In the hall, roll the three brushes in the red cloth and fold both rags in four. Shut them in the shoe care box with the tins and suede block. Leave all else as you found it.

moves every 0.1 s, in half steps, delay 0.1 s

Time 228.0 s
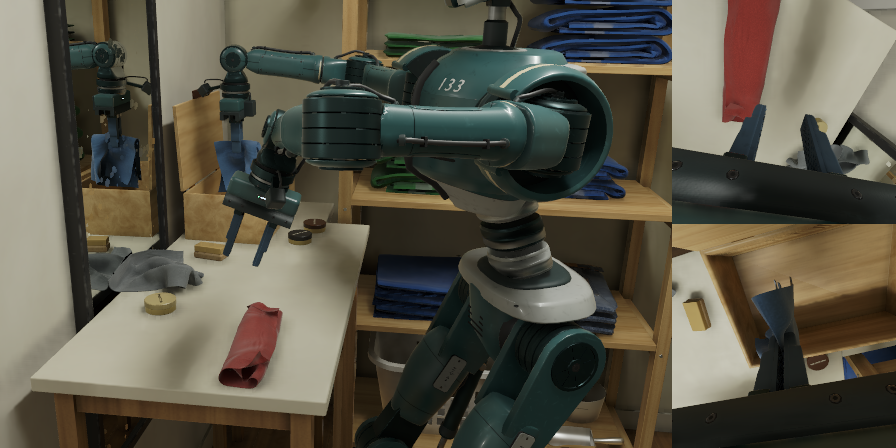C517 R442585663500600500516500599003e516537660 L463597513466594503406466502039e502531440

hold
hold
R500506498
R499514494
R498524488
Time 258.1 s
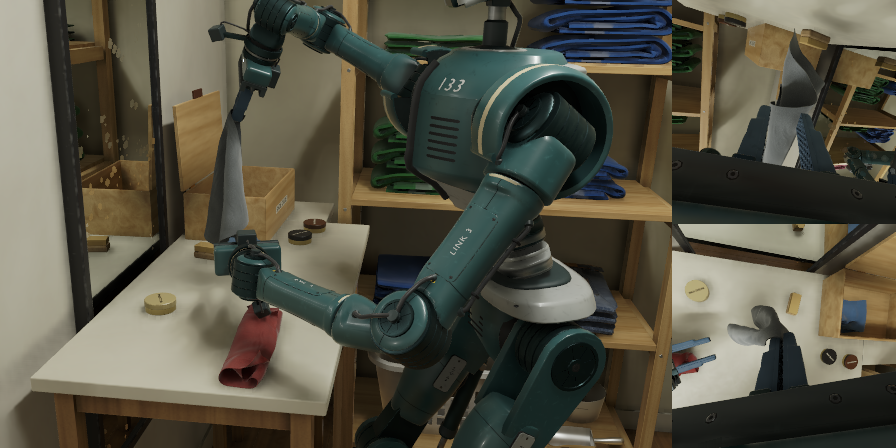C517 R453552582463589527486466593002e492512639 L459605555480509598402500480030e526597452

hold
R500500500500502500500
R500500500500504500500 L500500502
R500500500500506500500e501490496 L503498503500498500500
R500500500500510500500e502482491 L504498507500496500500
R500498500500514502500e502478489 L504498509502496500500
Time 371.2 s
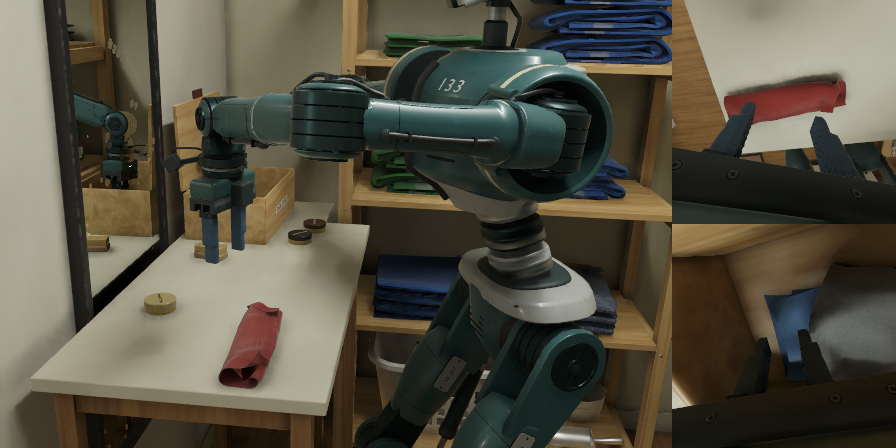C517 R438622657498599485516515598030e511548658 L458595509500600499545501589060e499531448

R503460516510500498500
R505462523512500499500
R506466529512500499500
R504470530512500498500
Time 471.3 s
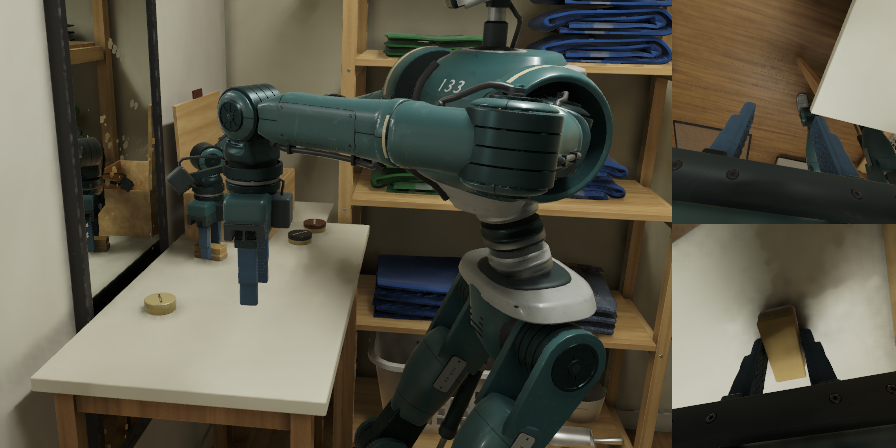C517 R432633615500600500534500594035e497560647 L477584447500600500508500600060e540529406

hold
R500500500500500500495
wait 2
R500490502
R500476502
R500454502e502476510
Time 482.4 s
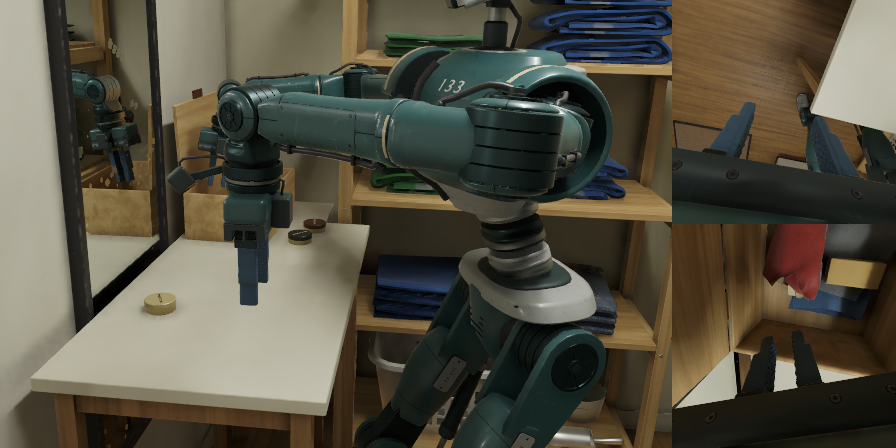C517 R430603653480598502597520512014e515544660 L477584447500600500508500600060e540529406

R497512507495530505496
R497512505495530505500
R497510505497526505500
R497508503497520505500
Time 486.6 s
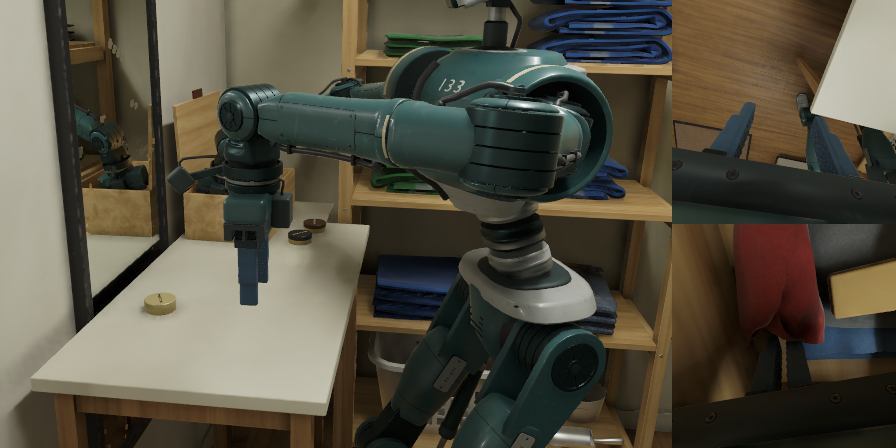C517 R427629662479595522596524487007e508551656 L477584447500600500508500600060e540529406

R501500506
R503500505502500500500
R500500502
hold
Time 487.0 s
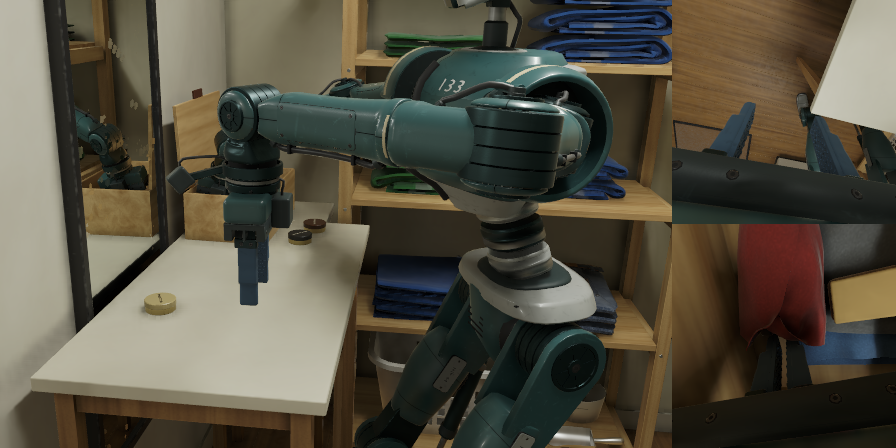C517 R428629662479595525596524487007e509551656 L477584447500600500508500600060e540529406

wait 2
R499500494496500501500
R499498488490502502500
R498494482482502502500
R497490476478500503500
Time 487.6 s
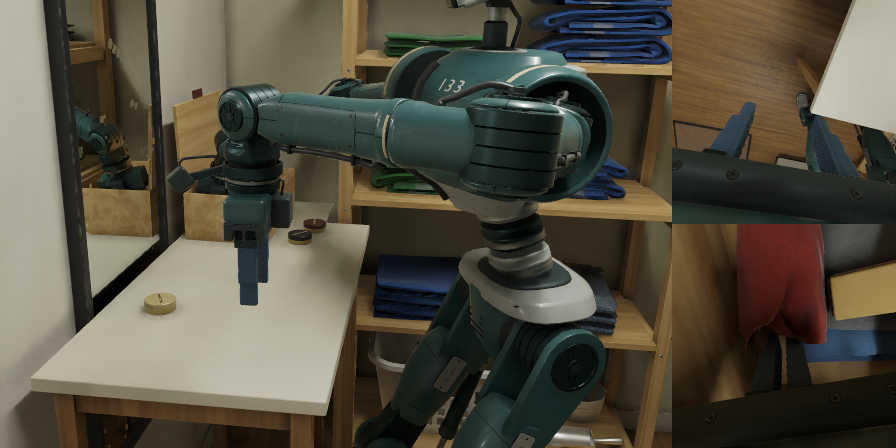C517 R428628661479596520596524486007e509551656 L477584447500600500508500600060e540529406

R497482478478500503500
R500472482484500501500
R501464485488500502500
R502460489492498502509
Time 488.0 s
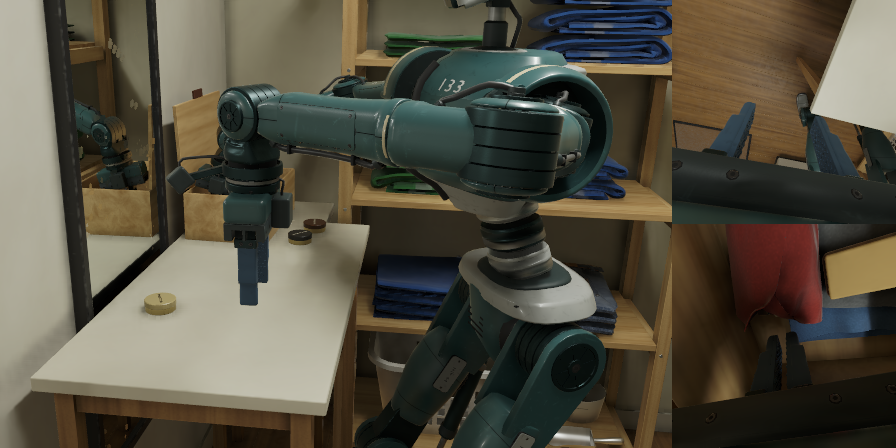C517 R427624656477597507595524482007e511548658 L477584447500600500508500600060e540529406

R505460493496496499500
R505458497499492496521
R508460498501490496500
R510460500501488496517
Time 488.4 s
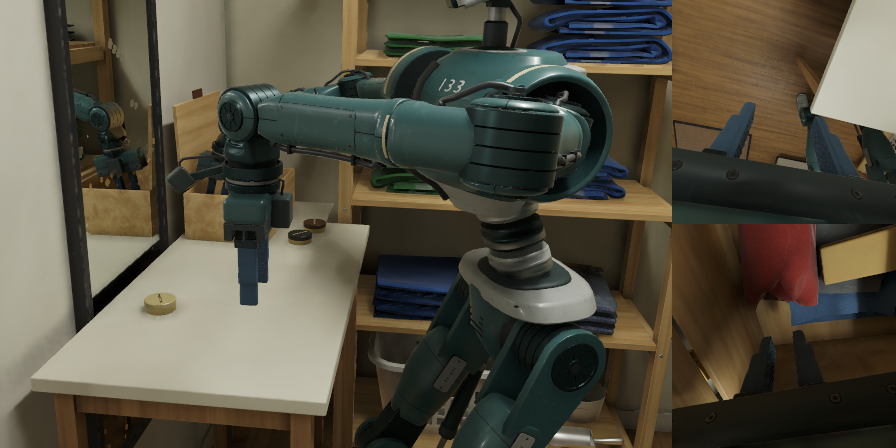C517 R428615655478597504596523486028e513546659 L477584447500600500508500600060e540529406

R513460501501486496500
R512458499501486496518
R512460499503486493500
R513462501503488493509
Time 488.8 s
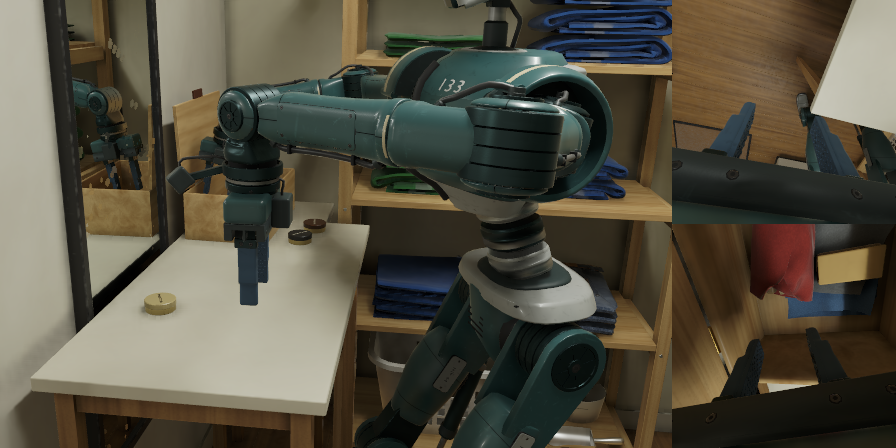C517 R431607655480598503598520495055e515543660 L477584447500600500508500600060e540529406

R508472500501490496500
R506482501502494498500
R502490500
hold
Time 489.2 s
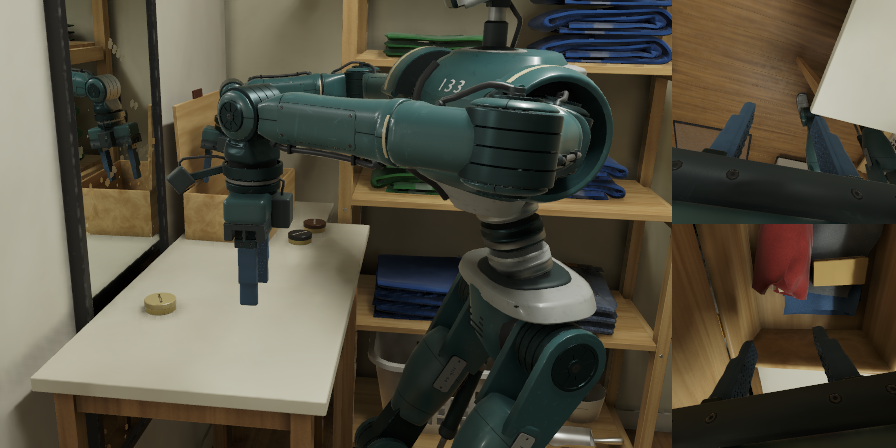C517 R433601655483598503599517502060e516543660 L477584447500600500508500600060e540529406

hold
hold
R500498490500496498500
R501492477499490496506
R499482457500482492500
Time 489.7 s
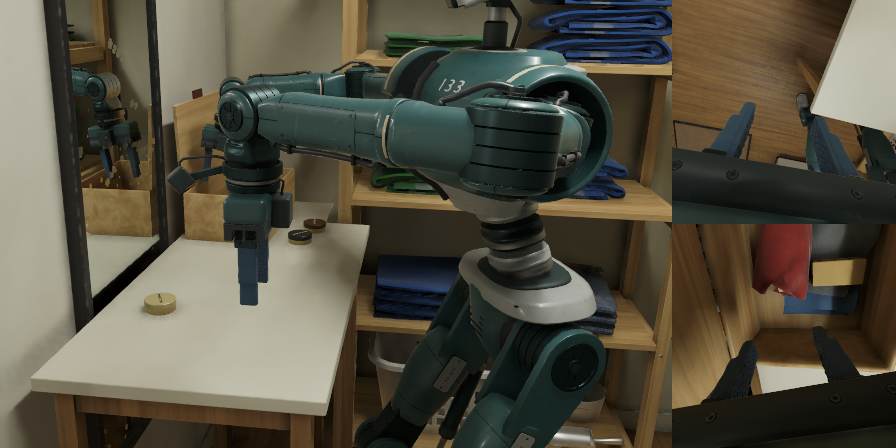C517 R432601654484599503599516504060e515543660 L477584447500600500508500600060e540529406

R498478441500476490508
R497478427499472488500
R498482421500472490500
R496490413500470492500
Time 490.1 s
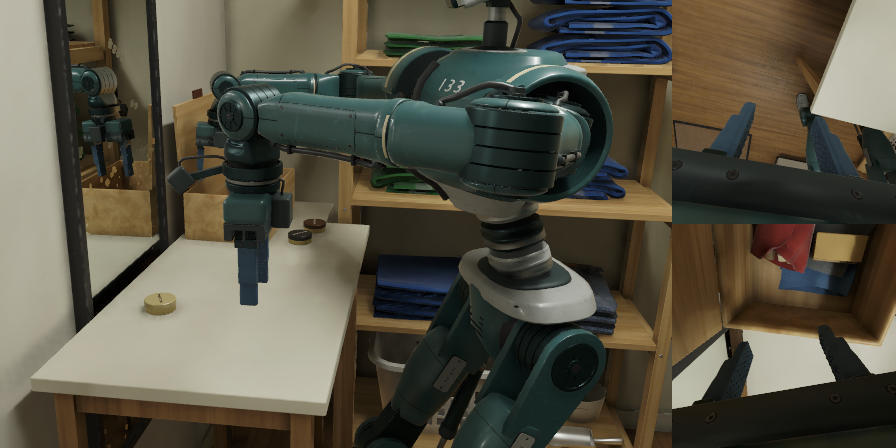C517 R432596641491600500597509521070e508545657 L477584447500600500508500600060e540529406

R495498407501470494500e458506476
R494504403501470496500e457510472
R493506401501470496500e456516468
R493510401501470496500e454514465
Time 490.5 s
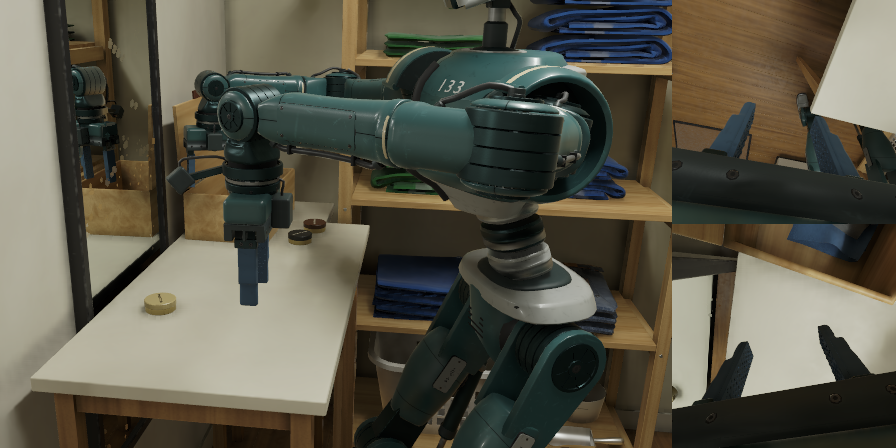C517 R431596621495600500591505542070e500548651 L477583447500600500508500600060e540528406

R492508404500470498500e453514461
R491506402500470498500e454518457
R494508403499470496500e453514453
R494508403501470496500
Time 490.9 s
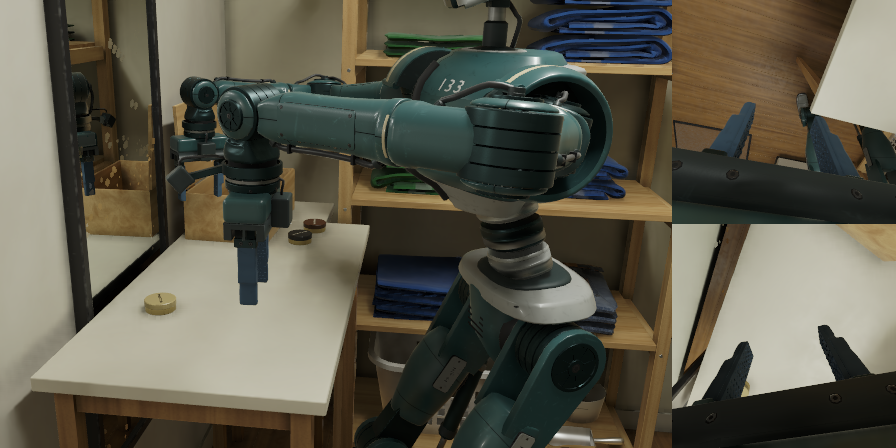C517 R429598600497600499579502561070e490551642 L477584447500600500508500600060e540529406

R493506401502472498500
R492510404500472498500
R492518406500474498505
R491528408500478500500
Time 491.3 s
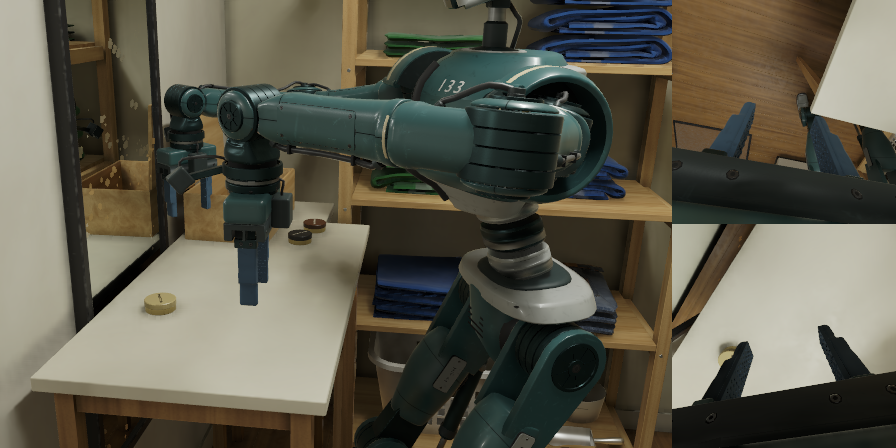C517 R427600580500600500565500576070e480554629 L477584447500600500508500600060e540529406

R489534408500480500507
R487538411500482500500
R488540413500482500504
R488540417500484500500
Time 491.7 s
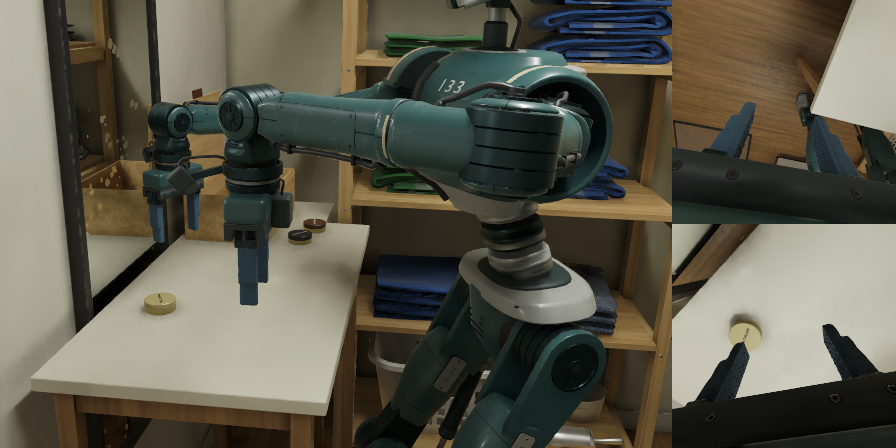C517 R425607561500600500553500585083e473558614 L477584447500600500508500600060e540529406

R488536425498486500500e482508434
R490526443498490500500
R494514464500492502500
R498508482
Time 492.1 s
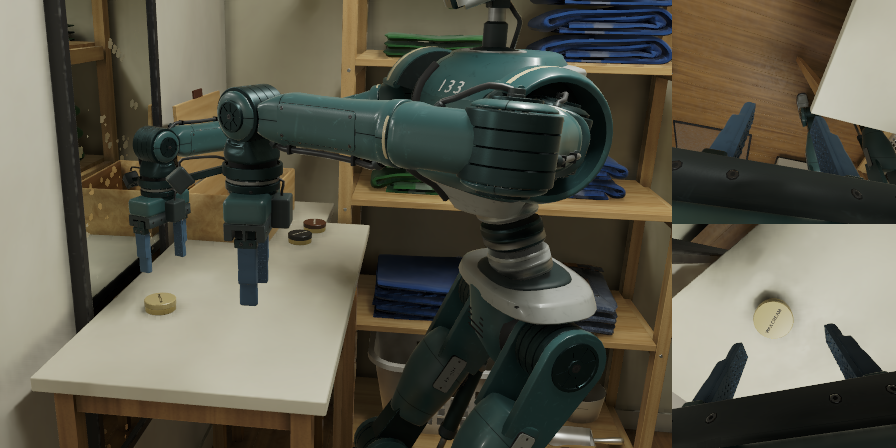C517 R423614547501600500545500589083e471559603 L477584447500600500508500600060e540529406

hold
hold
hold
hold
R500504500
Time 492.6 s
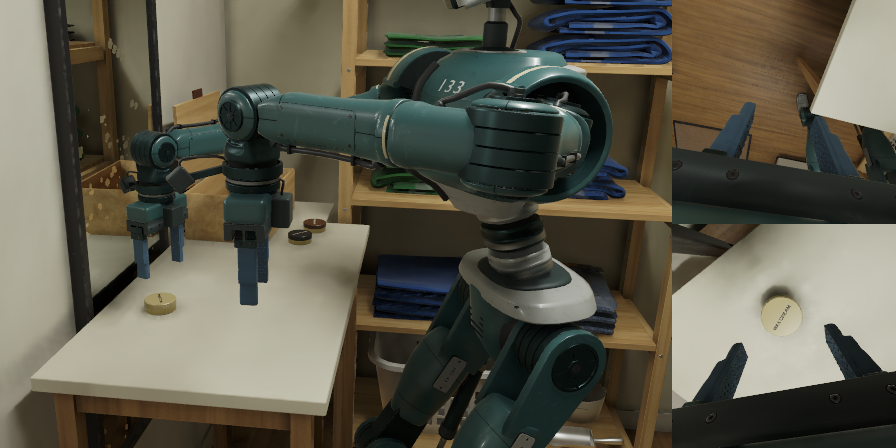C517 R422615545500600500544500590083e471560602 L477584447500600500508500600060e540529406

R498512500
R498522500
R498530500
R498536500
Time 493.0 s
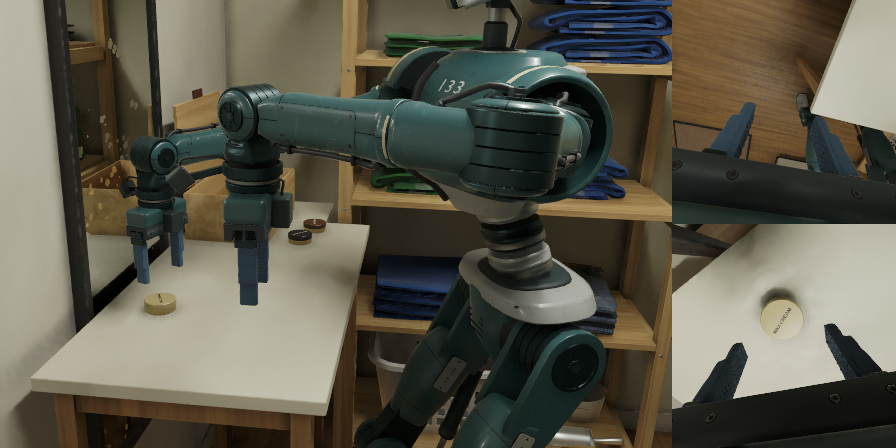C517 R422619545500600500544500590083e471561601 L477584447500600500508500600060e540529406

R496540501
R498544500
R498542498498500500495
R500540500
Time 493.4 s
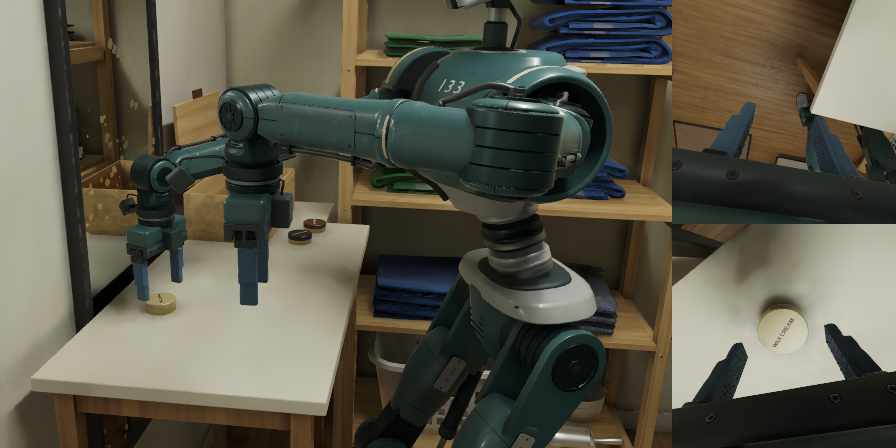C517 R422628545500600500544500590079e472565600 L477584447500600500508500600060e540529406

R500534500
R500524500
R500516500
hold
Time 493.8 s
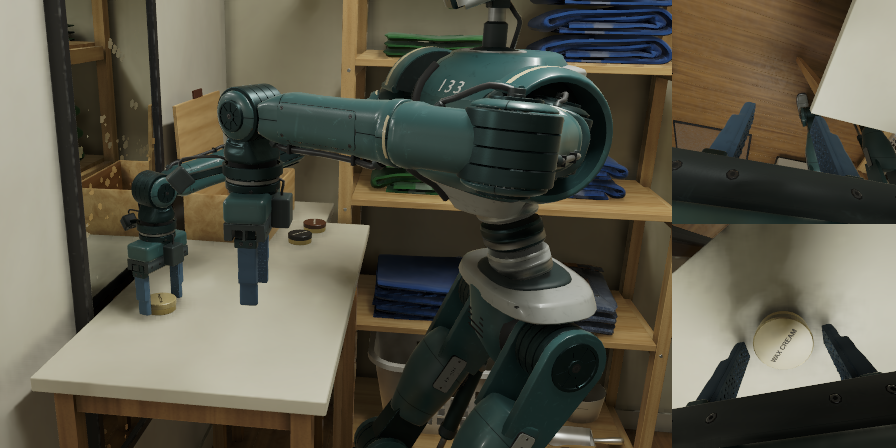C517 R421633546500600499544501590078e473568599 L477584447500600500508500600060e540529406

hold
hold
R500500500500500500495
hold
R500500500500500500495
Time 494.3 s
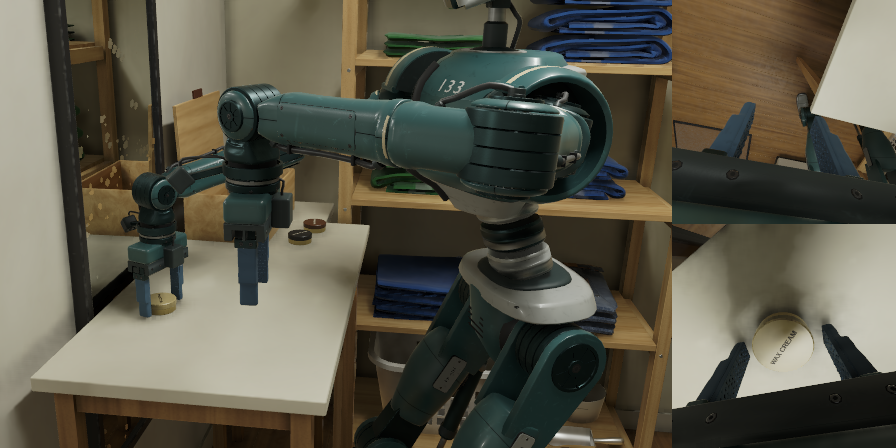C517 R422633546500600499544501590073e473568599 L477584447500600500508500600060e540529406

hold
R500500500500500500495
hold
R500500500500500500495
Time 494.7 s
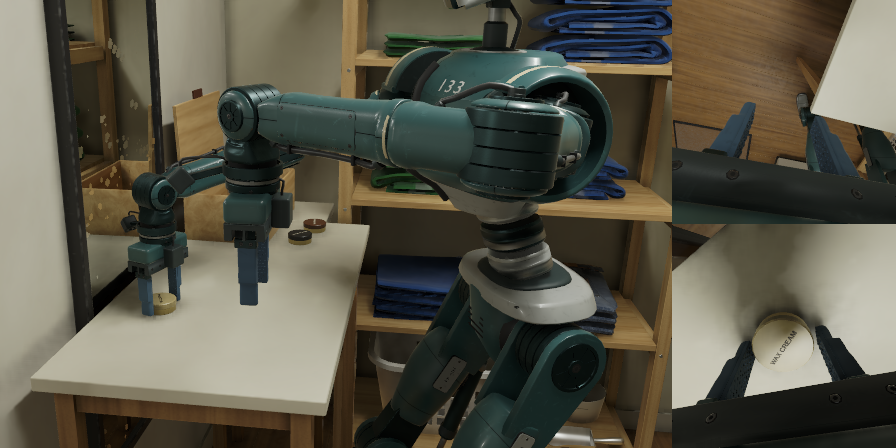C517 R422633546500600499544501590064e473568599 L477584447500600500508500600060e540529406

hold
R500500500500500500495
hold
R500500500500500500495
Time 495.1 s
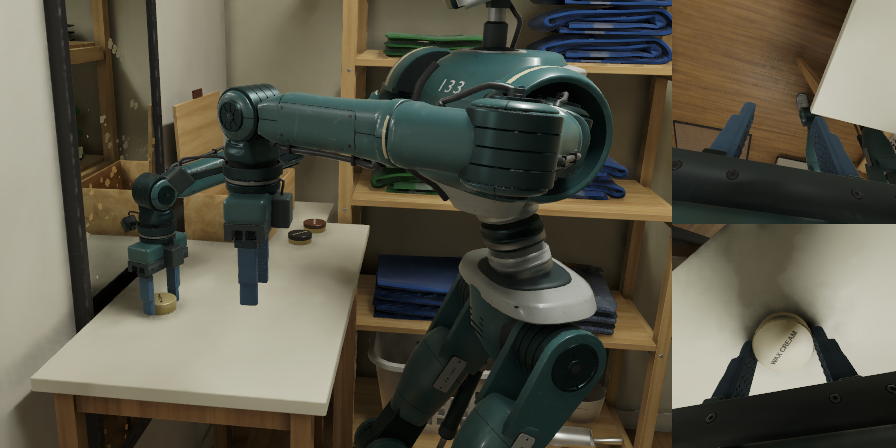C517 R422633546500600499544501590057e473568599 L477584447500600500508500600060e540529406

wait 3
R500496500
R500492500
R498486502
R498482502
R500484502
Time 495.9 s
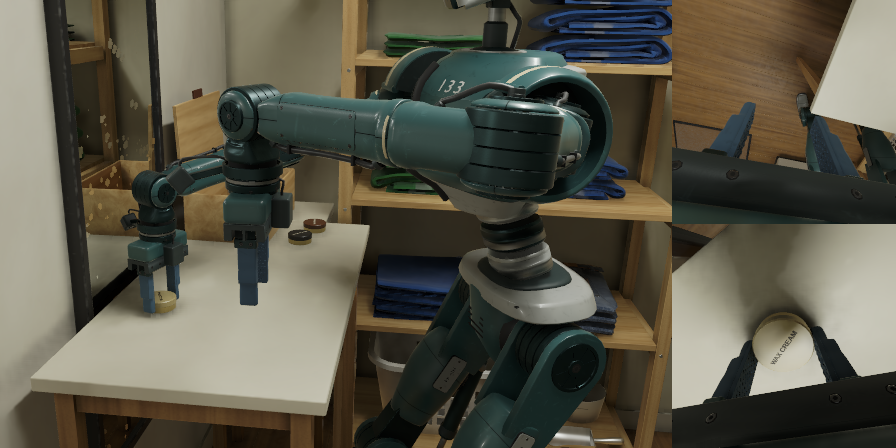C517 R421632546500600500544501590057e473567599 L477584447500600500508500600060e540529406

R500488502
hold
R500498500
hold
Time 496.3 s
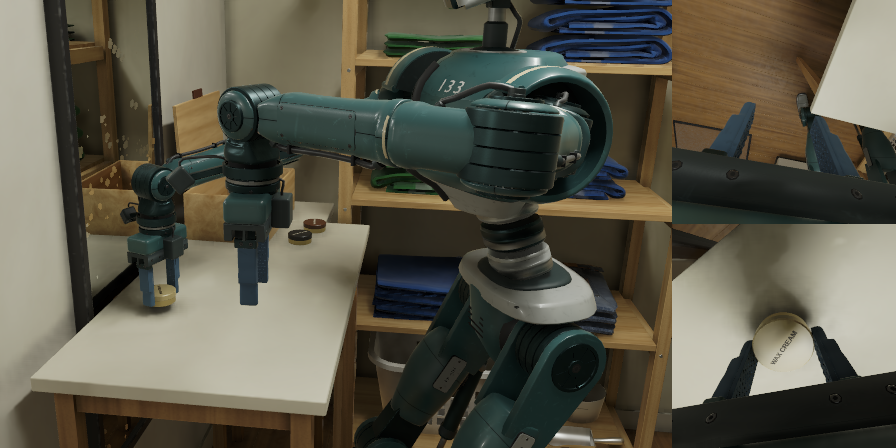C517 R421630546500600499544501590057e472566600 L477584447500600500508500600060e540529406

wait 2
R502488508
R506476519
R509456535500498500500e501476543
R514442546502496500500
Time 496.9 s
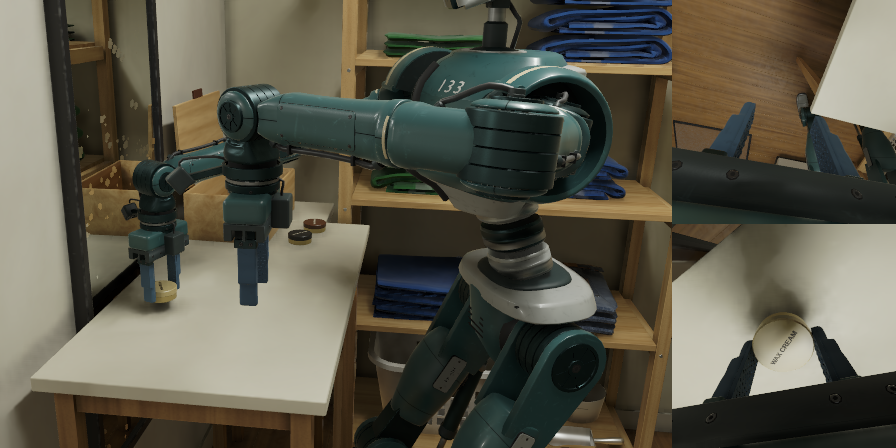C517 R422626549500600499544501590057e473564605 L477584447500600500508500600060e540529406

R516430554502496498500
R519428559500496498500
R518432566500494498500
R519442572500494500500
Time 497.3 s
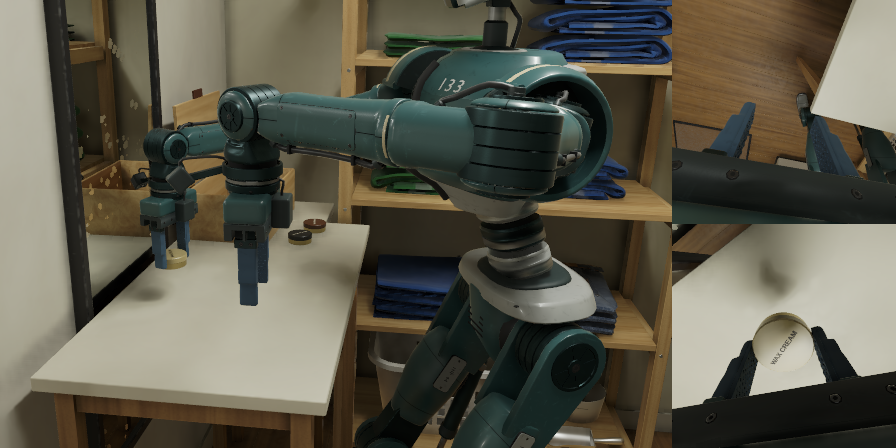C517 R426612560500600500541500591057e475558618 L477584447500600500508500600060e540529406

R519458580502494500500
R519470588502494500500
R520480594500492498500
R520482596500492498500e546478570
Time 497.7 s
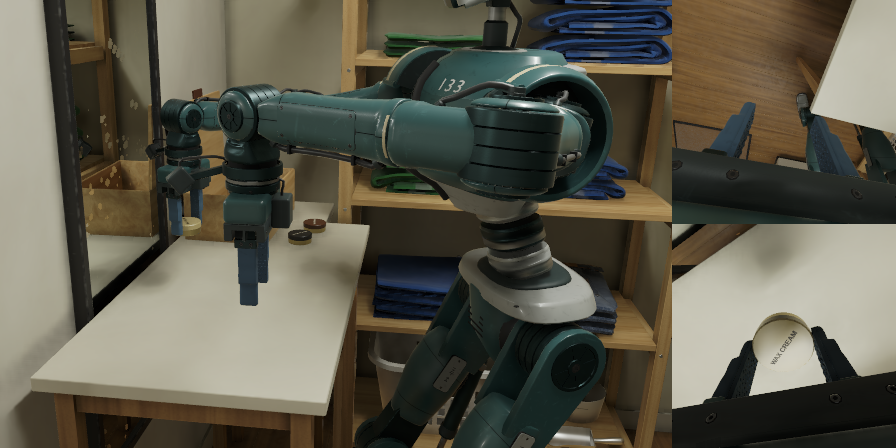C517 R430603577500600500537500593057e483554633 L477584447500600500508500600060e540529406

R522484595500494498500e546476564
R520484596500494500500e549478559
R520482596500492500500
R520482596500492500500
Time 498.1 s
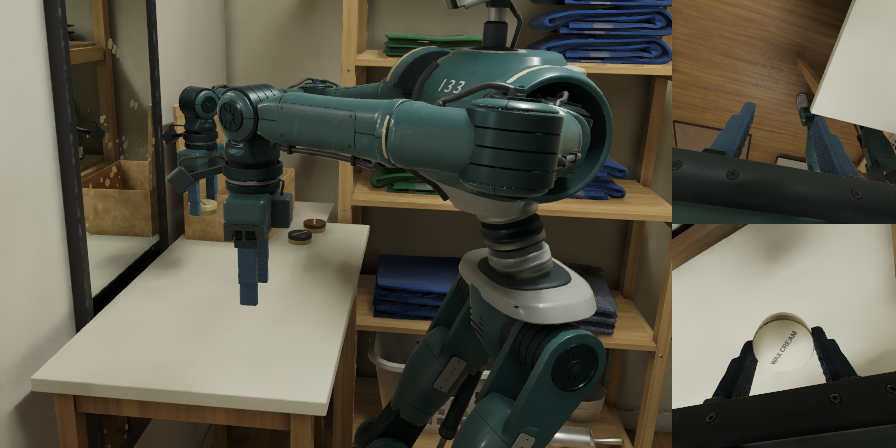C517 R435600598500600500532500595057e494550646 L477584447500600500508500600060e540529406

R520484594502494498500
R520484594500494498500
R518486596500494500500
R519490598500494500500
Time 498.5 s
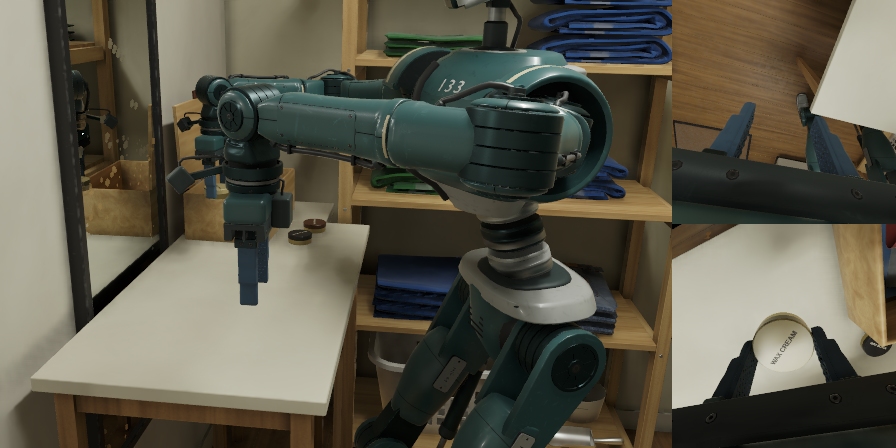C517 R439596618500600500527500596057e505546655 L477584447500600500508500600060e540529406

R518496596502494500500
R516498597
R516500597500496500500
R518500596500496498500
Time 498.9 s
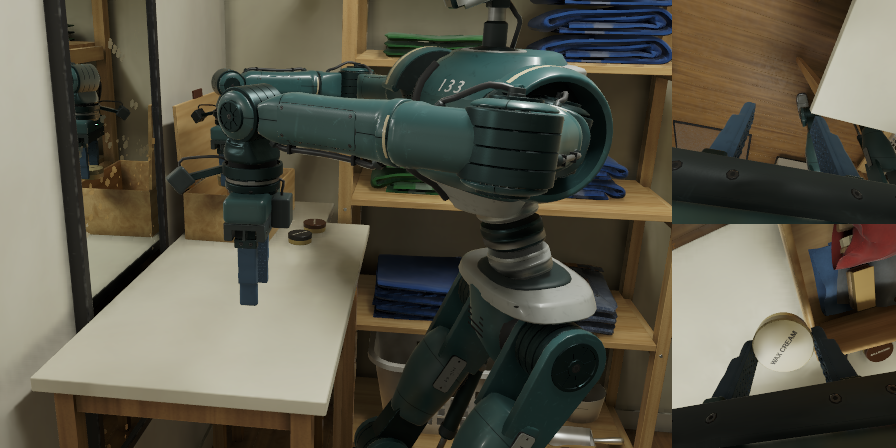C517 R443595638500600500523500597057e515542660 L477584447500600500508500600060e540529406

R516502597500496500500
R516502597500496500500
R517502599
R516500597500496500500
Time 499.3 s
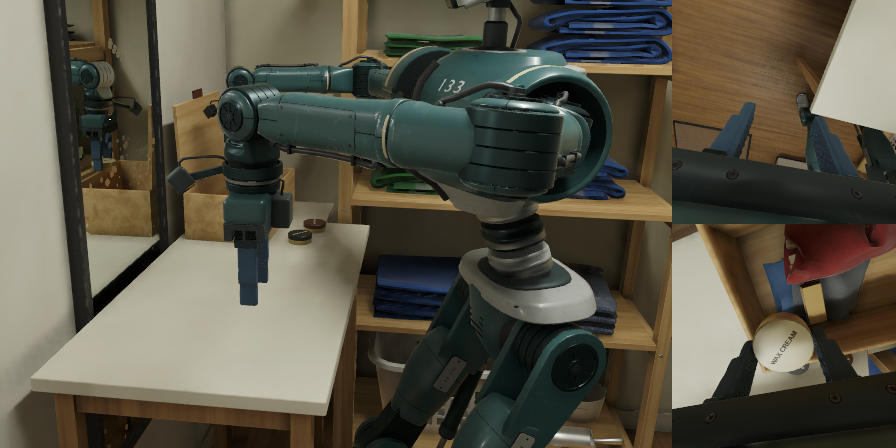C517 R447595659500600500520500598057e521539662 L477584447500600500508500600060e540529406

R518500596500496500500
R518502596502496500500
R516506595502496500500
R515510591500496500500
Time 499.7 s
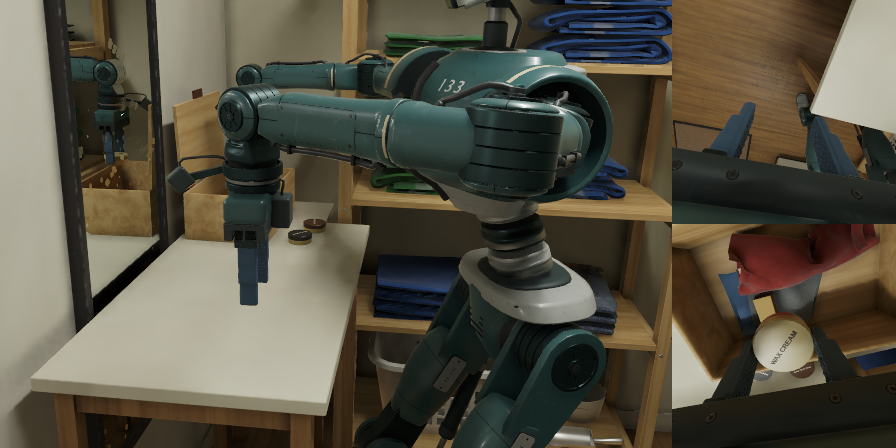C517 R451596680500600500517500598057e523539663 L477584447500600500508500600060e540529406

R515522583
R513532571
R510532549
R507524531
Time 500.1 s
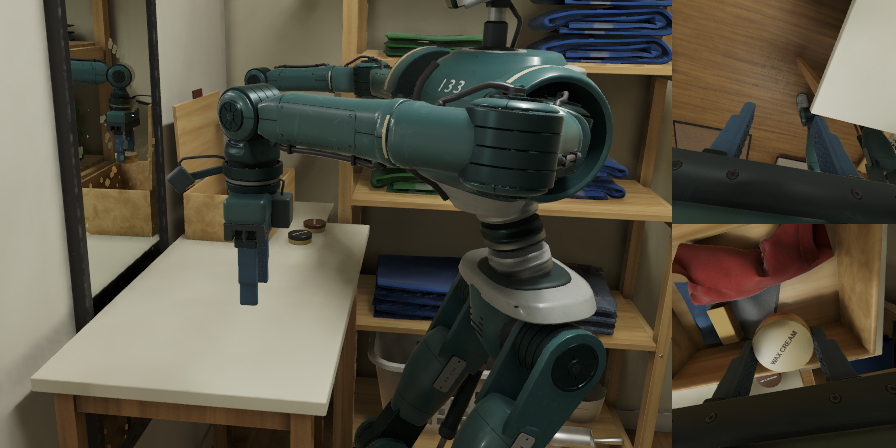C517 R454601696500600500516500599057e519541662 L477584447500600500508500600060e540529406

R503512514
hold
hold
R500508500
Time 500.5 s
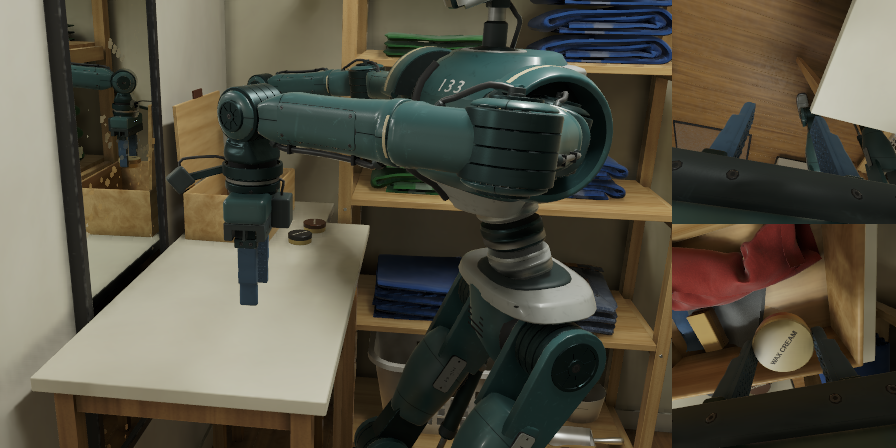C517 R454603699500600501516499599057e518541661 L477584447500600500508500600060e540529406

R502518502
R502532502
R503542503
R505550503
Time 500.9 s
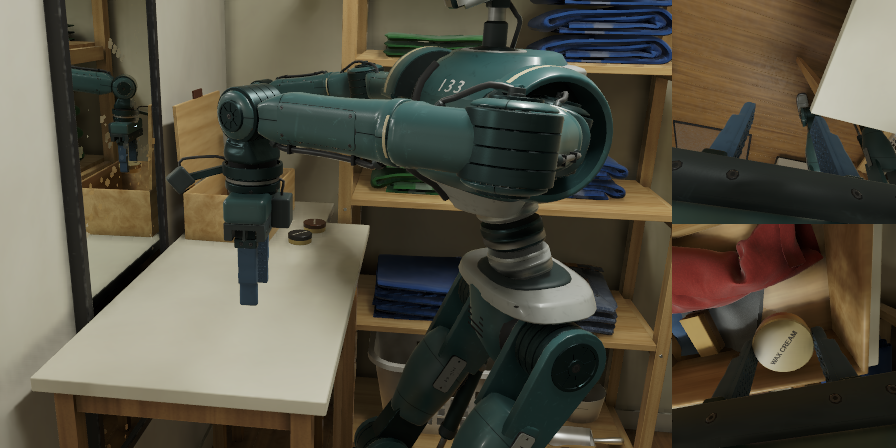C517 R455609699500600501516499599057e518543661 L477584447500600500508500600060e540529406

R505554503500498500500
R503556503
R502556502
R502554500
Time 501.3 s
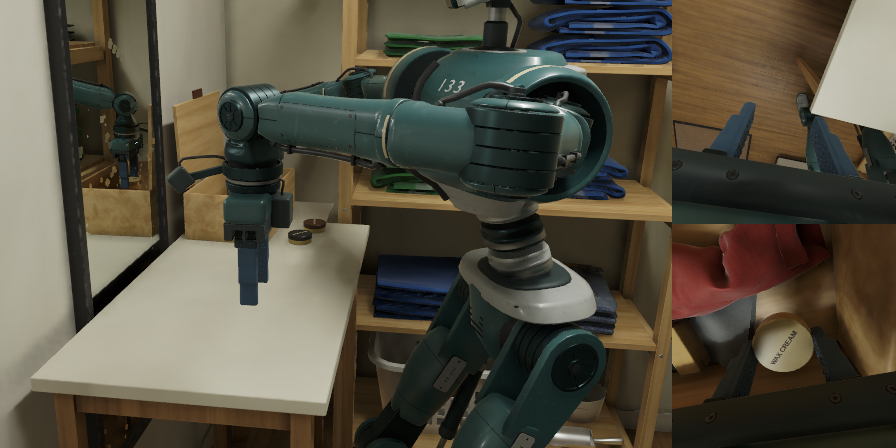C517 R455621700500600501515499599057e515546660 L477584447500600500508500600060e540529406

R502548500e480514492
R500536500e482510492
R498522500500500500500e488508492
R500512500e495512497
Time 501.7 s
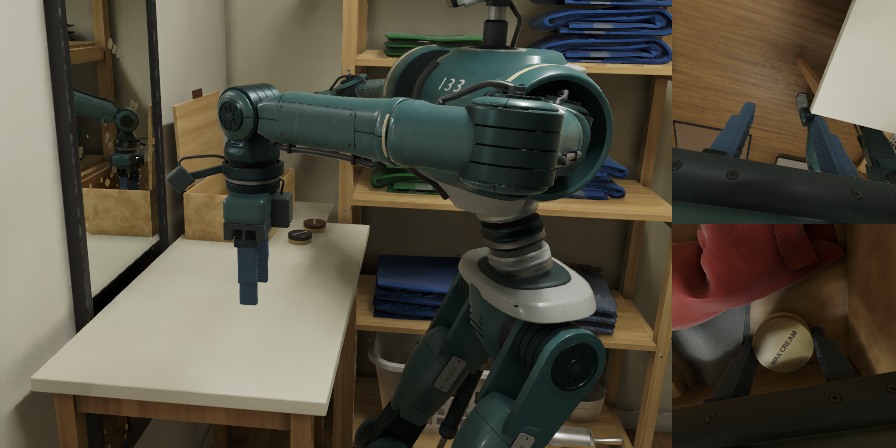C517 R455629700500600501515499599057e512549658 L477584447500600500508500600060e540529406

Re496502499
hold
hold
hold
